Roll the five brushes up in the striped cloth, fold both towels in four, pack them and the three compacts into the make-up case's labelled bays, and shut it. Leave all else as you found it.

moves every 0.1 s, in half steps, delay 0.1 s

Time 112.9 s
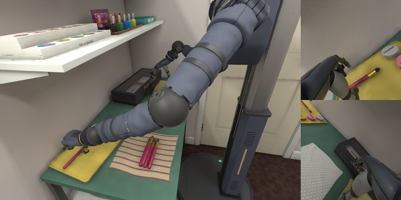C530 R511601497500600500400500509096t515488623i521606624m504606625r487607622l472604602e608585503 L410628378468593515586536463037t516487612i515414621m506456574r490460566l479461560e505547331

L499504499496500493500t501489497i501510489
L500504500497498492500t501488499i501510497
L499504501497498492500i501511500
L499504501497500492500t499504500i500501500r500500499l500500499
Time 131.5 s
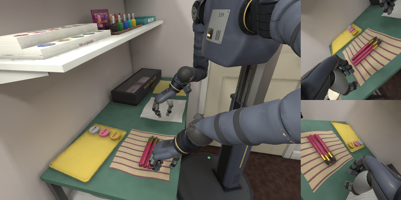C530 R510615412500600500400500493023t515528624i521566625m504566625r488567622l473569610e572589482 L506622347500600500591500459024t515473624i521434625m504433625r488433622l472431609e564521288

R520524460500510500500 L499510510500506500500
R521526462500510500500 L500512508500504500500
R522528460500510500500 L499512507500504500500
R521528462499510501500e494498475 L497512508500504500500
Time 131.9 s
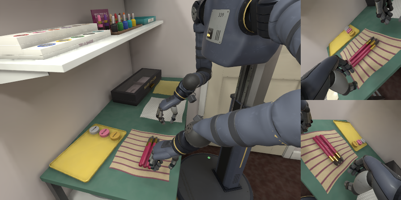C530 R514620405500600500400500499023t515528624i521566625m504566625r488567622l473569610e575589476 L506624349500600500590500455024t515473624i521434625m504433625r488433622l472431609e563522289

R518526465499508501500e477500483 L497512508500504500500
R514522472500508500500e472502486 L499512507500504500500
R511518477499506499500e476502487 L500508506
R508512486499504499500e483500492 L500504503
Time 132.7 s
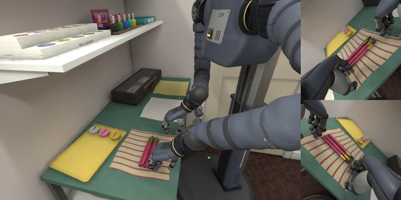C530 R519627395500600500400500508023t515528624i521566625m504566625r488567622l473569610e569589470 L506627351500600500588500452024t515473624i521434625m504433625r488433622l472431609e560525290

R500504500e493500501 L500504500
R501510499e484500504 L501510501
R503516500e483500506 L501516501
R501518501e483500506 L501518499
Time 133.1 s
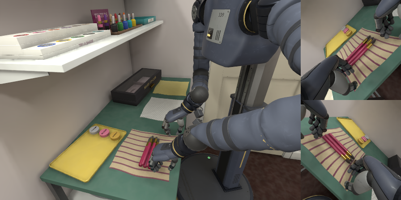C530 R519629395500600500400500508023t515528624i521566625m504566625r488567622l473569610e567589471 L506629351500600500588500452024t515473624i521434625m504433625r488433622l472431609e560526291

R501520501e490500504 L501518499
R500518500e496500501 L503518500
R501516499 L501518501
R500516500 L500514500
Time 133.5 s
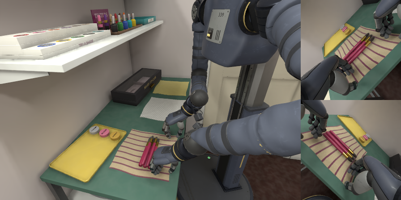C530 R519633395500600500400500508023t515528624i521566625m504566625r488567622l473569610e566589472 L506633350500600500588500452024t515473624i521434625m504433625r488433622l472431609e560528291

R500512500 L500512500
R500508500 L500508500
hold
hold
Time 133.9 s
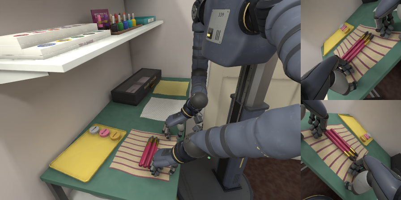C530 R519635395500600500400500508023t515528624i521566625m504566625r488567622l473569610e566589472 L506635350500600500588500452024t515473624i521434625m504433625r488433622l472431609e560530292

hold
L500502500
R499502501 L500504500
L499504501
L499504501
R500502500 L500506500
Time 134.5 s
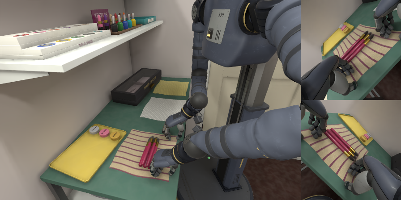C530 R519635395500600500400500507023t515528624i521566625m504566625r488567622l473569610e566589472 L506636350500600500588500452024t515473624i521434625m504433625r488433622l472431609e560531292

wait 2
R500502500 L500504500
R500504500 Li500498500
Lt500499500
Rt501500500
hold
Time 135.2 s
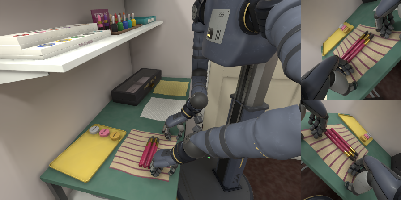C530 R520636395500600499400500508024t515528624i521566625m504566625r488567622l473569610e566589472 L506636351500600500588500452024t514473624i520434625m504433625r488433622l472431609e560531292

Ri500501500 Li499499501
hold
Rm500500501
Rt501504500i500496500m500496500r500495500l500495500 Lt500495500i500504500m500504500r500505500l500505500
Rt500504500 Li501505500
Rt500504500m500495500r500495500l500495500 Li501505500m500504500r500505500l500505500
Rt500504500i500495500m500495500r500494500l500494500 Lt500494500i500507500m500504501r500506500l500505500
Rt500505500i500495500m500495500r500495500l500494500 Lt500495500i500507499m500504500r500505500l500505500
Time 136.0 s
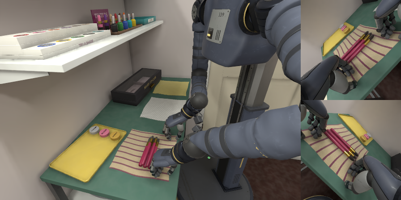C530 R519636395500600499400500508019t515530624i521564625m504563625r488562622l472564610e566589472 L506635351499600500588501452018t515469624i521437626m504437625r488438622l472436609e560531292

Rt500506500i500495500m500495500r500494500l500494500 Li500508499m500505500r500506500l500505500
Rt500505500i500493500m500495500r500494500l500494500 L506508497t500495500i500503499m500506500r500506500l501505500
R503504500t500505500i500493499m500495500r500494500l500494500 Lt500495500r500506500l501505500
R503504500501500499500t500505500i500498499m500495500r500494500l500494500 L506506497t500495500m500505500r500506500l500505500
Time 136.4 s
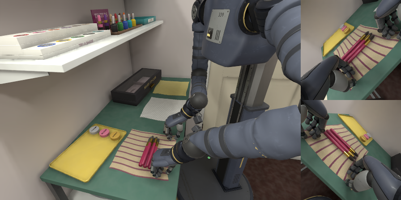C530 R519635395499600499400499508008t515536625i521561627m504556625r487554622l472556610e566589472 L505635351499600500588501452008t515464625i521440626m504443626r488445622l472443609e560531292

Rt500505500m500495500r500494500l501494499 Lt500494499m500506499r500506500l500505500
Rt500506500m500495500 Lt500493499m500506499r500505500l500505500
Rt500507500m500495500 Lt500493499m500505500l500505500
Rt500507499m500495500l500499500 Lt500495500m500504500
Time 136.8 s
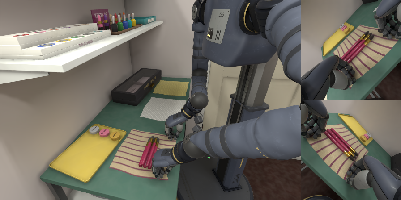C530 R520635395500600500400500508000t515540625i521559625m504550626r487548622l473549609e566589472 L506635351499600500588501453000t515458624i521439626m504450625r488452622l472449609e560531292

Ri500499500m500499500r500501500l500501500 Lt500496500m500504500
R499506501t501509497i500496499m500498499 Li500503499m500501499r500499500l501499500
Rt501512495i500494498m500498498r500500499 Lt501495498i500504499m500503499
Rt501513495i500494498m500497498 Lt501490496i499506498m500504498l500499500
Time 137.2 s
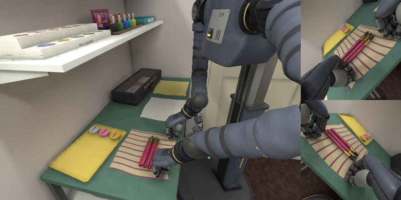C530 R520635395500600500400500508000t515542625i521558625m504549626r487548622l473550609e566589472 L505635351499600500588501452000t515456625i521441625m504450626r488453622l472451609e560531292

Lt501490495i499506498
Lr500501500
R500504500 L504508496m501504498
hold
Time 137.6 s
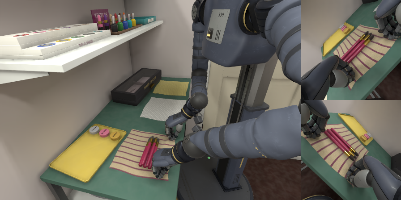C530 R520636395500600500400500508000t516546624i521556624m504548625r487547621l473550609e566589472 L505636351499600500588501452000t516453623i521443625m504451625r488452622l472450609e560531292

hold
L504506499
hold
hold
hold
L506508497
R499504501
L506506497t500492497
hold
L504508499
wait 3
R499502501 L506504497
R499500501 L506502497
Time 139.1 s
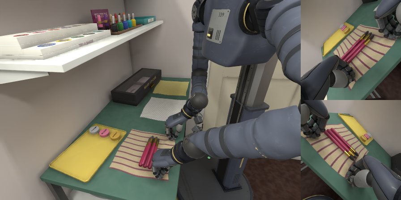C530 R520636395500600500400500508000t516546624i521556624m504548625r487547621l473550609e566589472 L505636351499600500588501452000t516454623i521444625m504451625r488453622l472450609e560531292

R500494500 L504498499
R500490500 L503492500
R500488500i499496499 L500488500
R500488500 L500488500
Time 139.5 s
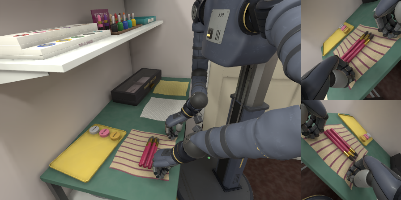C530 R519634395500600500400500508000t516547624i521556625m504548625r487547621l473550609e566589472 L506635350500600500588500452000t516454623i521444625m504452625r488453622l472450609e560530292

R500490500 L500490500
R500490500m501500499r500503501l500503500 L500492500
Re492500500 L500494500t500499500i500501500m500499500r500496500l500497500
R500496500 L501494501
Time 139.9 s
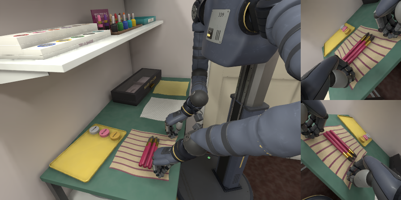C530 R519632395500600500400500508000t516547623i521557625m504548625r487549621l473551609e565589472 L506633350500600500588500453000t516454623i521444625m504452625r488453622l472450609e560529291

Rt500501500i500499500m500501500e487500501
hold
hold
hold
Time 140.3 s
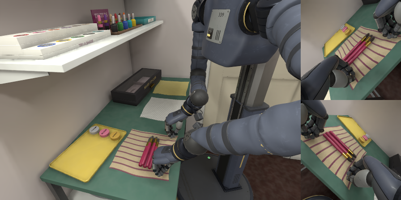C530 R519632395500600500400500508000t516546624i521557625m504550625r488550622l473553609e564589472 L506632350500600500588500452000t516455624i521443625m504450625r488449622l472447609e561528291

Rt499499500i500500499m500502501r500503500l499502501 L499500499t499501500i500499500m500498500r500497500l500497500
Rt499487501i500509500m500508500r500511501l497512502 L499500499500496500500t499512502i500491501m499489501r500492500l499490501
R499498501500502500500t500480501i500512500m500527503r500522501l498522501 L497498497500494500500t499523501i500484500m500478501r500481501l499481501
Rt500475501i500519501m500529502r500524500l501522500 L496498496500494500500t499528500i500482500m500477500r500479500l500476500
R499498501500502500500t500479499i500514500m500518499l502515499 L494498494500492500500i500486500m500485499l501482499
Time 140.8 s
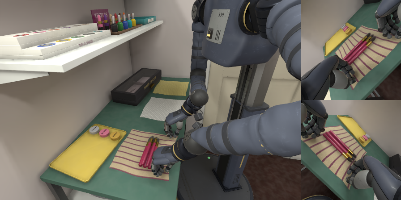C530 R519632395500600500400500508009t515537625i521564625m504559626r487560623l470564611e564589472 L506632350500600500589500454011t515464625i521435626m504440626r488441622l471438610e561528291

R499498504500502500500t499486499m500507498r500509499l502509499 L496498496500492500500m500490499r500491499
R496498504500504500500l501504499 L494498497500492500500i500497500r500494499l501496499
R496500504 L494498497500492500500
R497500503500502500500 L494500494500492500500r500497500
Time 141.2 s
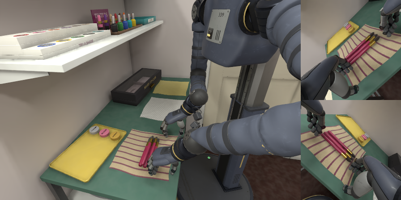C530 R519631396500600500401500510047t515516624i521578625m504578625r487578622l472580609e564589472 L505631349500600500591500460047t515484624i521422626m504423625r488424622l472420609e561529291

R496500504500504500500 L494500494500492500500
R496500504 L493500496500492500500
R496500504500504500500 L494500497500492500500
R496502504500504500500 L493502496500492500500
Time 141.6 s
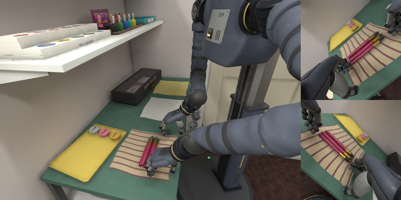C530 R518631397500600500401500512048t515515624i521578625m504578625r487578622l473581609e564589472 L503631348500600500594500466048t515484624i521422625m504422625r488421622l472419609e561529291

R496502504500504500500 L493504496500494500500
R494506503500504500500 L493506496500494500500
R494508503500504500500 L494506497500494500500
R496506504 L496506499500496500500
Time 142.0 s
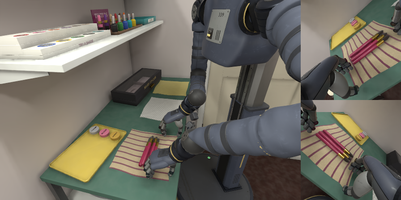C530 R517632397500600500401500516048t515515624i521578625m504578625r487578622l473581609e564589471 L502632347500600500596500471048t515484624i521422625m504422625r488421622l472419609e561531292

R497504503500502500500 L496504499500496500500
L497502500
hold
hold
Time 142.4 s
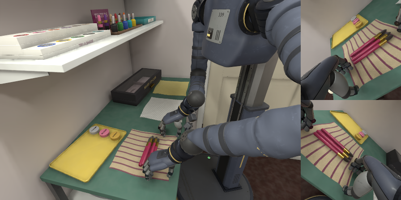C530 R516633398500600500401500517048t515515624i521578625m504578625r487578622l473581609e564589471 L501633347500600501596500473048t515484624i521422625m504422625r488421622l472419609e561531292

L500500500
R500506500 L500506500
R500510500 L500514500
R500508500 L500516500
R500506500 L500516500
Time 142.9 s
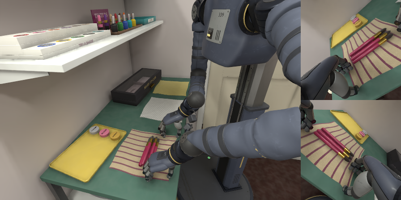C530 R516634398500600500401500517048t515515624i521578625m504578625r487578622l473581609e564589471 L501635347500600500596500473048t515484624i521422625m504422625r488421622l472419609e560532292

L500512500
L503510500
R500502500 L503508500
R499504499 L503506500
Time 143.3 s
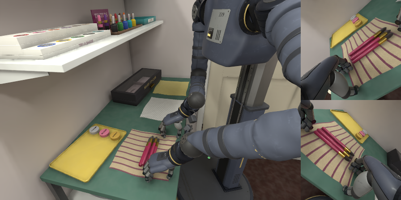C530 R517635398500600500401500517048t515515624i521578625m504578625r487578622l473581609e564589471 L501636347499600500596501473047t514485624i521423625m504422625r488421622l472419609e560533293

Lt501500501
R499502501 Li501498500
Lm500498501
R500504500
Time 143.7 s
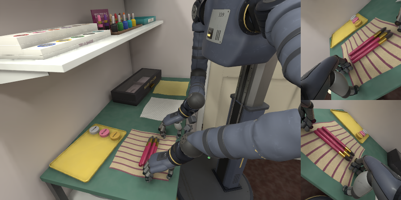C530 R516636398500600500401500517048t515515624i521578625m504578625r487578622l473581609e564589471 L501636347500600500596500473047t514484625i521422625m504422625r488421622l472419609e561533293

L500506500i499500500
Lt502501500i499501500
hold
Lt502501500
L503504500
Lt502501500
Rt500505500i500496500m500496500r500495500l500495500 Lt501496500i500504500m500503501r500504500l500505500
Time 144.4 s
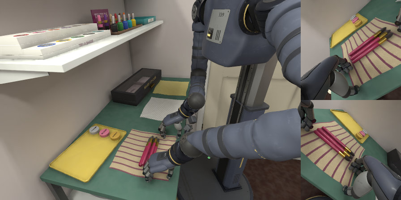C530 R516636398500600500401500517047t515515624i521578625m504578625r487578622l473581609e564589471 L501636347500600500596500473048t515484625i521422625m504422625r488421622l472419609e560533293

R497504500t500506500i500490500m500490500 L499506501t500495500i500511500m500510500r500510500l500506500
R494504500r500494500l500495500 L496506501m500507500r500505500l500506500
R496504501t500504500i500495500m500495500r500494500l500495500 L497506500t499495500i500505500m500506500r500505500l500506500
R497506500t500504500i500496500m500496500l500495500 L499506501t500495500i500502500m500499500r500503500l500505500
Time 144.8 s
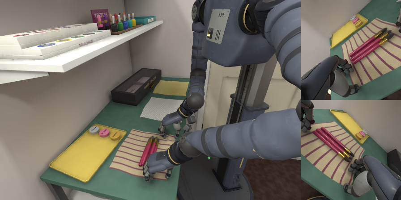C530 R515636398500600500401500517035t515521624i521571626m504571625r487573622l473575609e564589471 L500636347499600500596501473038t515482625i521431625m504427626r488428622l472425609e560533293

R497506500 L497506500
R496504501t500504500 L496506501t500493499
R494506503t500504499i500497499r500494500l500494500 L493506501i500502500m500502500r500504500l500504500
R493506501t501511498i500492498m500496499l500494500 L493506501t501485497i500506499m500504499r500504500
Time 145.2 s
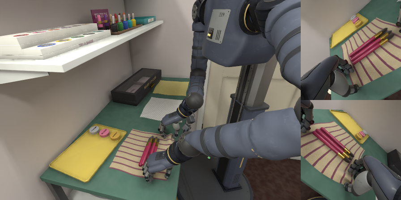C530 R515636398500600500401500517030t515524624i521569626m504569625r487569622l472571609e564589471 L500636347500600500596500473037t515481625i521432625m504427625r488431622l472430609e559533293

Rt501517496i500490498m500495499r500494500l500494500 Lt501479495i500509498m500506499
Rt501513497 L497506500t502479495i500509498m501505499r500503500l500502500
Rt500505499i500494499r500497500l500497500 Lt501487497m500504500r500503500l500503500
Rt500497501i500497500m500498500r500497500l500497500 Lt500498500m500503500r500504500l500504500
